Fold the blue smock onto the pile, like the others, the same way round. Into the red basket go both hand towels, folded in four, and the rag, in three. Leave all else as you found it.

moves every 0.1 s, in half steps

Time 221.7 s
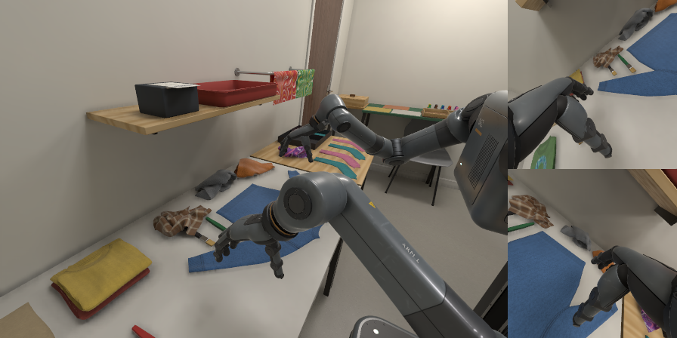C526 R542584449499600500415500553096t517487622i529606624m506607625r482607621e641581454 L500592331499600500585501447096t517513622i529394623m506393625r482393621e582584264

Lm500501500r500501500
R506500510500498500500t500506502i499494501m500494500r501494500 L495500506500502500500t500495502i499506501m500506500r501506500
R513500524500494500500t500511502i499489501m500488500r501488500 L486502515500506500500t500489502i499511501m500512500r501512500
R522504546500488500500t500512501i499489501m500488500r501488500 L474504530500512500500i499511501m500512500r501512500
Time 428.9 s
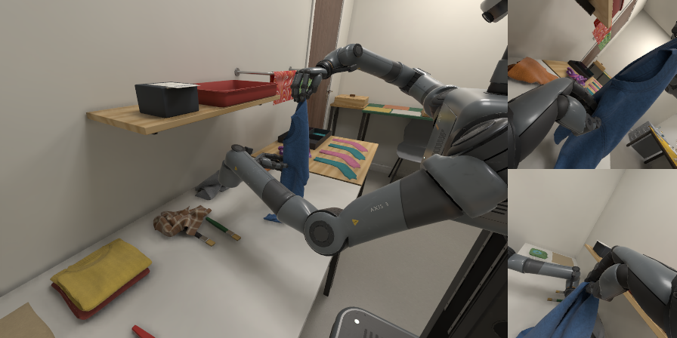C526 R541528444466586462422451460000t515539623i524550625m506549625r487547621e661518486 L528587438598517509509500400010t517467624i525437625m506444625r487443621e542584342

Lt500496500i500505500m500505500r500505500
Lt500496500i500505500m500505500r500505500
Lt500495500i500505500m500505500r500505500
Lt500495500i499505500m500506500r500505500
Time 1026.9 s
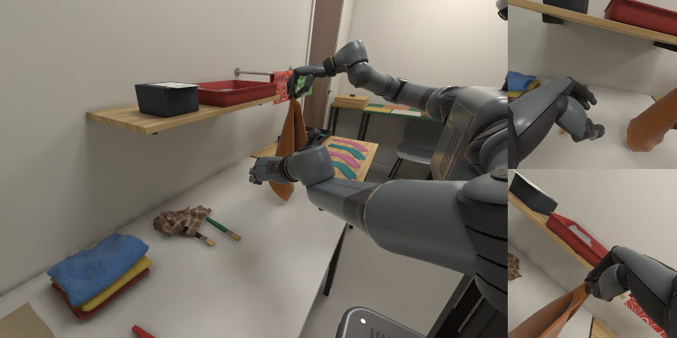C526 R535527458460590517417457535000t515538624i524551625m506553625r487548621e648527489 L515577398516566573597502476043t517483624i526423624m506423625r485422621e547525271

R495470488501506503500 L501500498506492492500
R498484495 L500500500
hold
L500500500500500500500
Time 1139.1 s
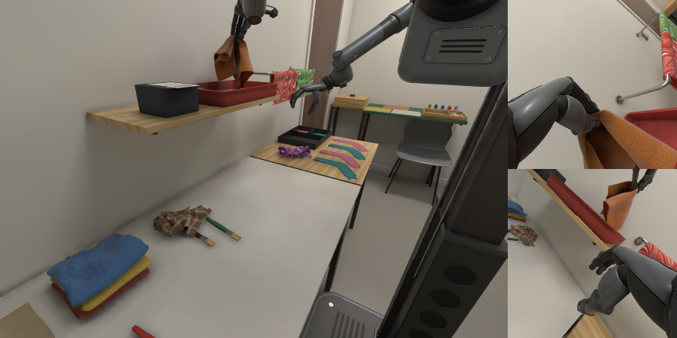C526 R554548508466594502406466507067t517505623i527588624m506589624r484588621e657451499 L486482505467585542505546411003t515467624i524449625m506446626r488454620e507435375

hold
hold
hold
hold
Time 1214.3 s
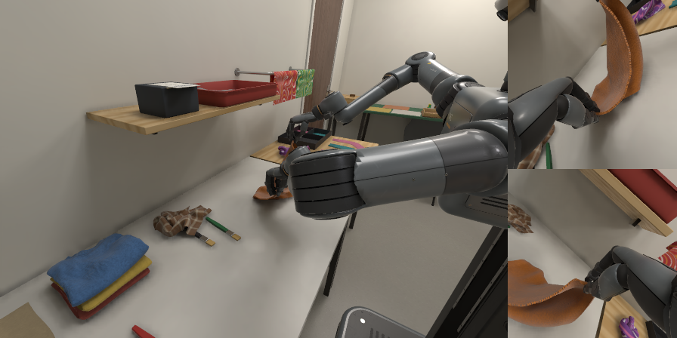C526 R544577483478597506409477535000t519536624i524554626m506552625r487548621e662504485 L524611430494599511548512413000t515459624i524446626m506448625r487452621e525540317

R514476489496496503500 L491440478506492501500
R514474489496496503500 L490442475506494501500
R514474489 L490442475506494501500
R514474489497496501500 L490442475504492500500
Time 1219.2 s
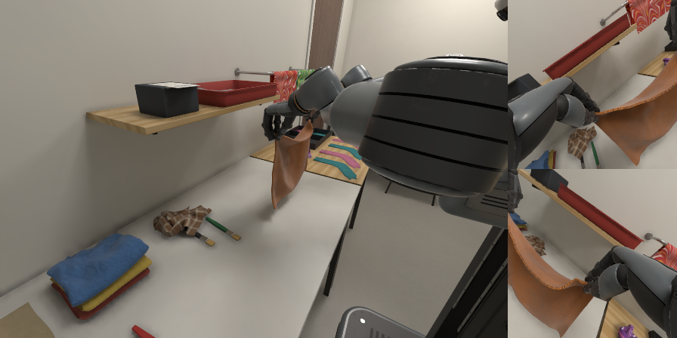C526 R557552473469595496408471528000t519536624i524555626m506552625r487548621e684505478 L519552413491595530565528430000t515458624i524446626m506448625r487452621e535513290

R506520496 L501520489499500497500
R506526496499500497500 L502524487
R507528495 L502528487
R507528495499500497500 L502528487499500497500
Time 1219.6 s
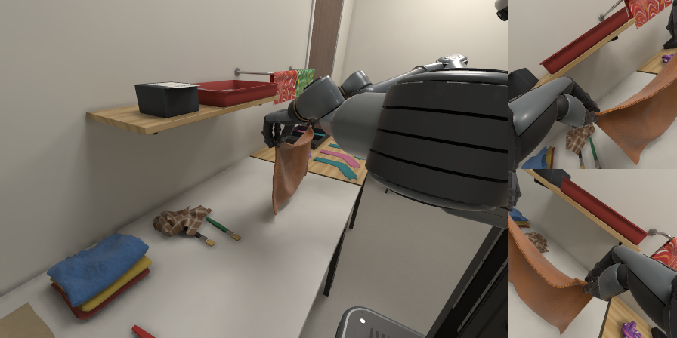C526 R558557472470595495408473529000t519536624i524554626m506552625r487548621e684506478 L519557411492595529565527429000t515458624i524446626m506448625r487452621e536514288

R507528495 L501530485
R507528495498500499500 L500526487498500499500
R506522496 L501522489
R505516498 L502516492
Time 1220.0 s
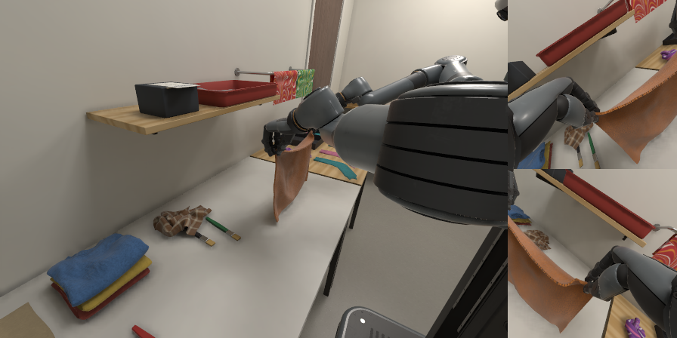C526 R560563472471596494408474529000t519536624i524554626m506552625r487548621e685507479 L519563408493596528566526429000t515458624i524446626m506448625r487452621e536516286

R503508499
hold
hold
R500500500499498497500 L500500500
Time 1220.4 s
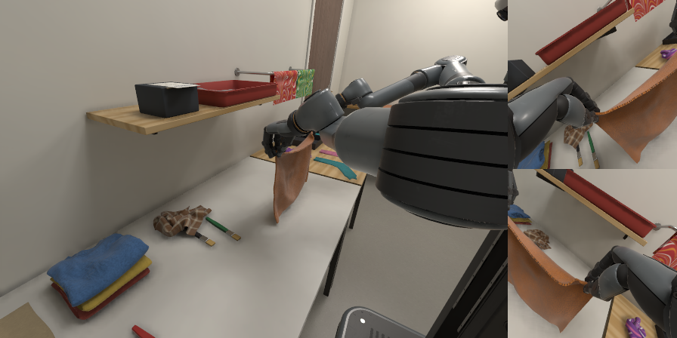C526 R560563471471596494408474529000t519536624i524554626m506552625r487548621e685507479 L519563408493596528566526429000t515458624i524446626m506448625r487452621e537516285

hold
R500498500500500500500
hold
hold
hold
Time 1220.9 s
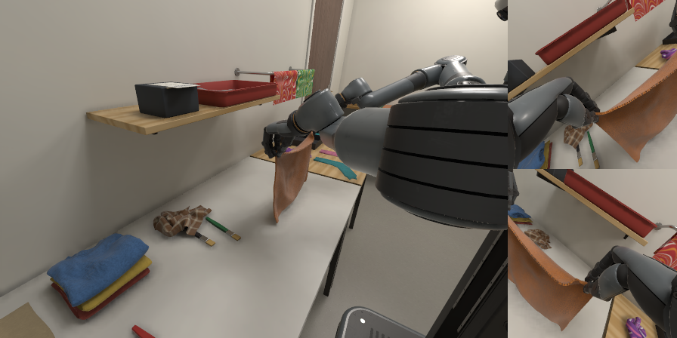C526 R560563471472596493408475529000t519536624i524554626m506552625r487548621e685507479 L519563408493596528566526429000t515458624i524446626m506448625r487452621e537517285

hold
hold
hold
hold
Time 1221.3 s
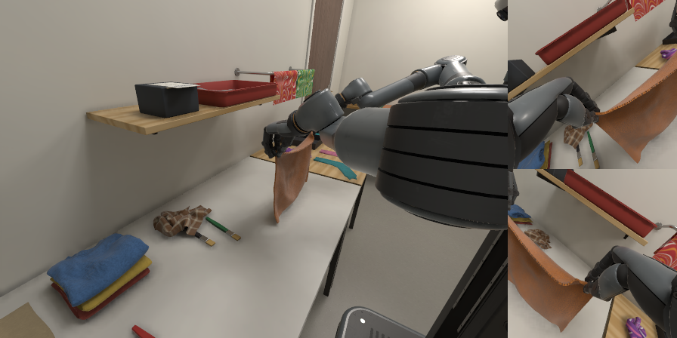C526 R560563471472596493408475529000t519536624i524554626m506552625r487548621e685507479 L519563408493596528566526429000t515458624i524446626m506448625r487452621e537517285

hold
hold
R495510506 L492508503499500497500
R487520513499500497500 L481518506
R477530520497500496500 L470530512497500496500e488506519
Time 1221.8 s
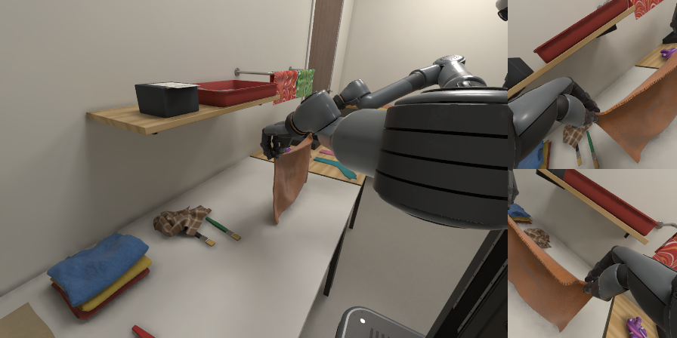C526 R559565473472596493407475529000t519536624i524554626m506552625r487548621e682506480 L518565408494596528566525429000t515458624i524446626m506448625r487452621e536517286

R467536526497498496500 L463538517497502496500
R463538529497498496500 L458538522497502496500
R462536528497500496500 L458536522497500496500
R461532525499500497500 L459532524499500497500
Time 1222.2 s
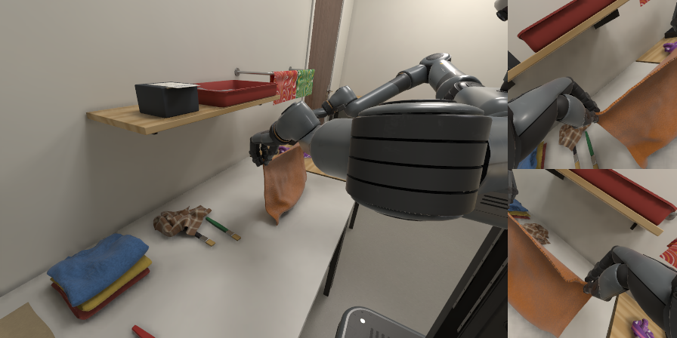C526 R551573478475596491407479529000t519536624i524554626m506552625r487548621e672505483 L509573413497597526566521428000t515458624i524446626m506448625r487452621e532520292

R458530526499500497500e441494511 L458530526499500497500
R458532526499500497500 L458532526499500497500
R458532526499500497500 L459534524499500497500
R463538526499500497500 L460536523499500497500
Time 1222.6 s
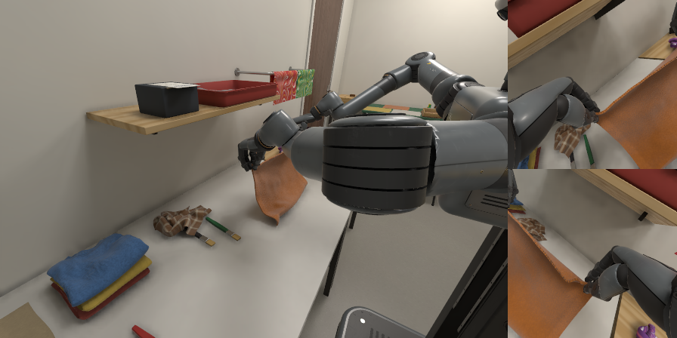C526 R542580484478597490406481529000t519536624i524554626m506552625r487548621e659505485 L500580418500597525566519428000t515458624i524446626m506448625r487452621e529524299

R463538524499500497500 L462536523499500497500
R464538523499500497500 L464538523498500499500
R463538524499500497500 L464540523498500499500
R466540523 L463540522499500497500e490514538
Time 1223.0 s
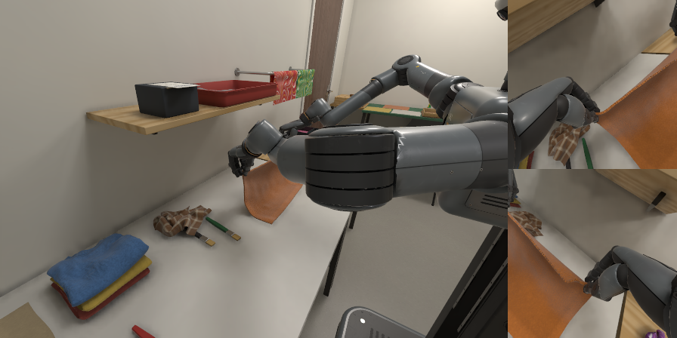C526 R534589489480597489406484529000t519536624i524554626m506552625r487548621e648508486 L492589423501597523566517427000t515458624i524446626m506448625r487452621e526529307

R466540523499500497500 L464540523499500497500
R466542523 L465540521498500499500
R467542522499500497500 L468544520497500496500
R468544520497500496500 L468544520
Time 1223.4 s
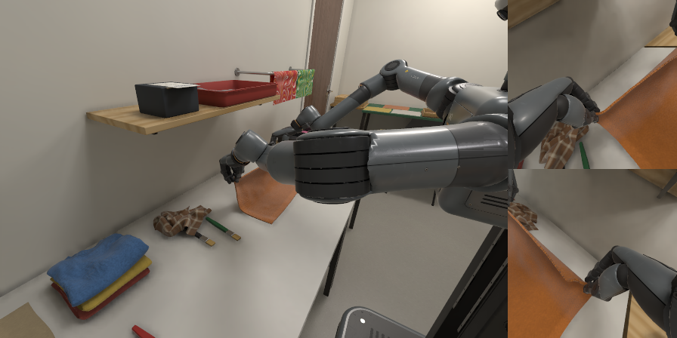C526 R526598494482598487405486529000t519536624i524554626m506552625r487548621e637512486 L485598428504597522567514427000t515458624i524446626m506448625r487452621e525533315

R467544522 L467542522
R467544522 L466544519498500499500
R472544520501500498500 L469542518
R477534515 L477534515
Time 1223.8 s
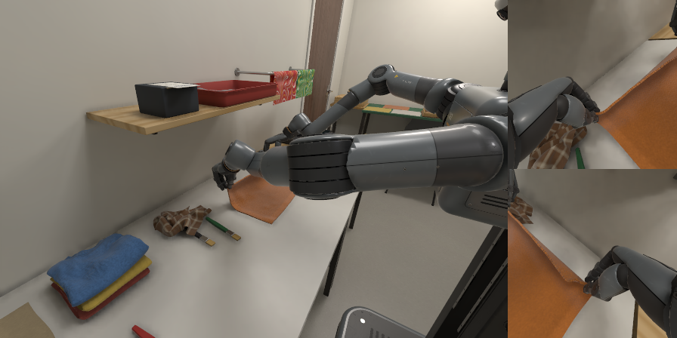C526 R519607498483598486405488529000t519536624i524554626m506552625r487548621e625517483 L478607433505598521567512426000t515458624i524446626m506448625r487452621e525537324

R483524512500500500500 L484526510
R492512507 L491512505
hold
hold
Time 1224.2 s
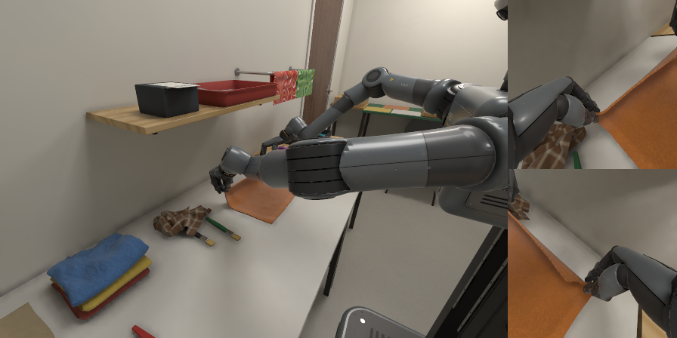C526 R517611500483598486405488529000t519536624i524554626m506552625r487548621e621519481 L475611434505598521567512427000t515458624i524446626m506448625r487452621e525540328

hold
R500500500
R501500498 L501498498
R507494495501500503500 L507492495502498501500
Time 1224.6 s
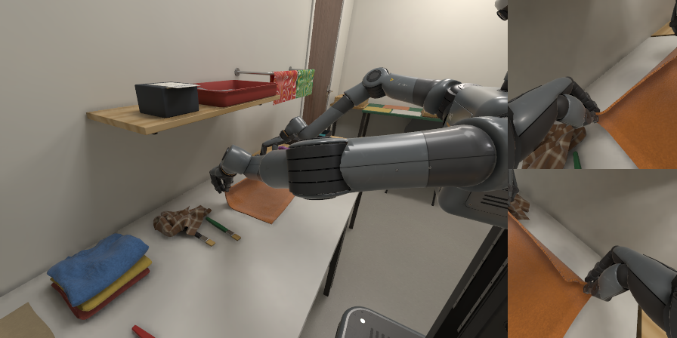C526 R517611500483598486405488529000t519536624i524554626m506552625r487548621e621519481 L475611434505598521567512427000t515458624i524446626m506448625r487452621e525540327

R516484490504498506500 L517484488503498504500
R529478486505498509500 L531480482505496509500
R537476480507498512500 L544478479507496512500e504512442
R543484477509498513500 L549486473507496512500
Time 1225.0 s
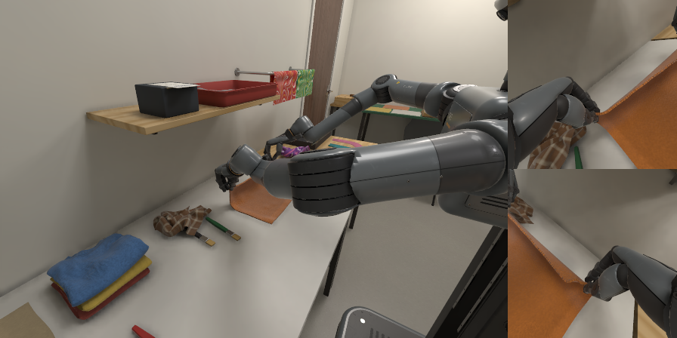C526 R522607497477597489406481527000t519536624i524554626m506552625r487548621e636527487 L481607431499597524568519429000t515458624i524446626m506448625r487452621e525542318

R545492477508498515500 L550494471509496513500
R545498476508498515500 L550500471509496513500
R545502476506500514500 L551504474509496513500
R544510475506500514500 L551508474507496512500
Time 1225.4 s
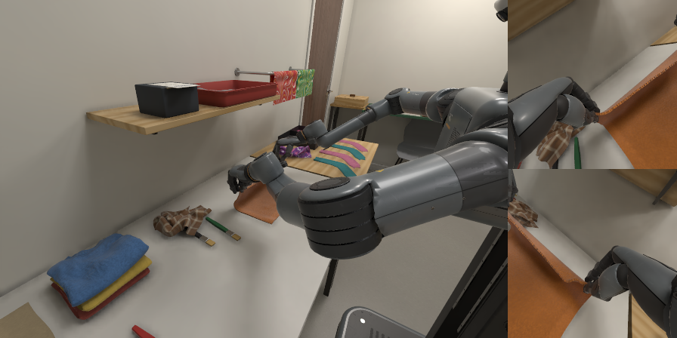C526 R532606492468594496408470525000t519537624i524555626m506552625r487548621e654539489 L492606425488595530567530433000t515458624i524446626m506448625r487452621e529549307

R542518474506498514500 L549516473507496512500
R541526476506498514500 L544524475507496512500
R537532478506498514500 L543530477507498512500
R536534477507498512500 L544534479506498514500e528540476
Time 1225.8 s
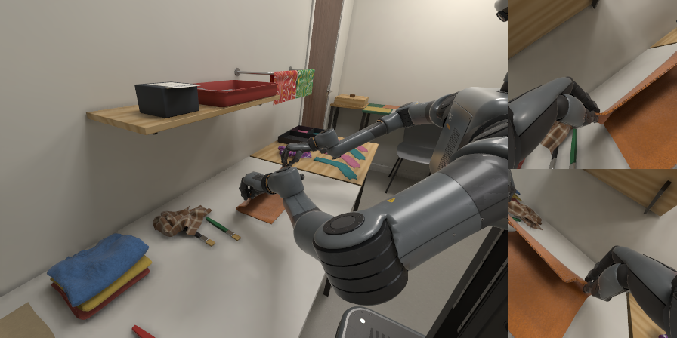C526 R540611488458591501412459522000t519537624i524555626m506552625r487548621e668552485 L501610420478591535566540436000t515458624i524446626m506448625r487452621e534558299

R535534479508500511500 L542536478506496514500e527538482
R534536481508500511500 L541536480505496513500
R533540483509500509500 L538538481502496514500
R531540482509500509500 L537538483503496513500
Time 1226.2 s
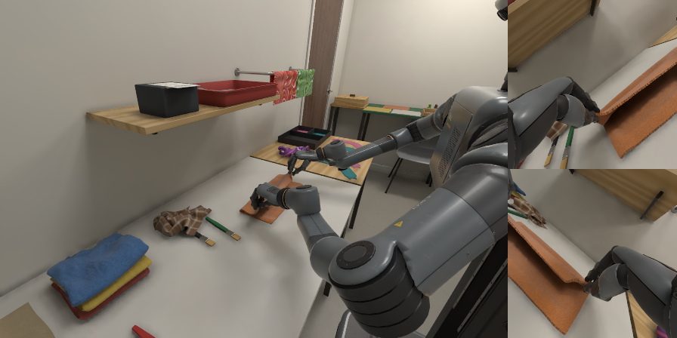C526 R547618484451587507415451519000t519537624i524555626m506552625r487548621e678567477 L510618415468587537563549440000t515458624i524446626m506448625r487452621e540566295

R529536483507500508500 L536538482502498510500
R522530486506500505500 L528532485501498507500
R515522492 L519522489499498506500
R507512495502500501500 L509512495
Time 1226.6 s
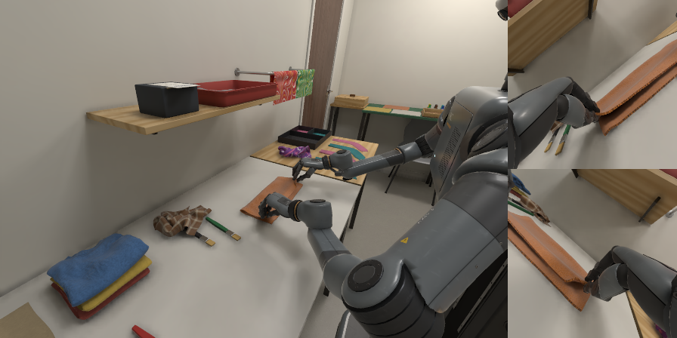C526 R552625481448585511417447517000t519537624i524555626m506552625r487548621e684578466 L516624412462584537561553442000t515458624i524446626m506449625r487452621e544572294

hold
hold
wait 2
L501500498
R504500497 L504500497
